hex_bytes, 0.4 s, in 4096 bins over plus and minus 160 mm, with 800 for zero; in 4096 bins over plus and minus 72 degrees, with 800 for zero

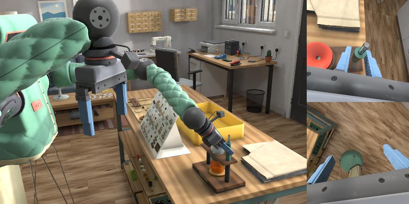R -110 223 564, 0 100 0, -45 0 -89, 110. L 281 567 1032, 69 72 7, 10 0 -99, 30. Base. Camera 742, -1 32 95, 100 5 0

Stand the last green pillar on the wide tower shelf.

80080080080080080000087F80777C800800800BA4800800800
